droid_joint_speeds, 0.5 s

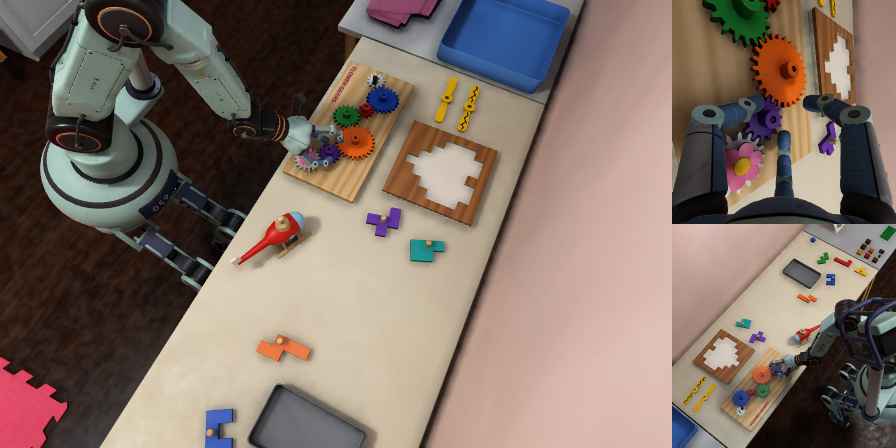R joints -33 22 137 0 -39 53, 399 300 64, 62 47 -63, 77 -52 37, 51, tips 0 -34 147, 29 17 147, -29 17 146. Torso joints 149. Base. Camera 683 -237 982, -17 35 -92, 88 47 2

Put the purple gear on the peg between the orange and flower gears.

[-0.04, -0.54, 0.12, 0.09, 0.43, -0.06, 0.64, 0.000, 0.000, 0.000, 0.000, 0.000, 0.000, 0.000, 0.000, 0.000, 0.000, 0.000, 0.000, 0.000]
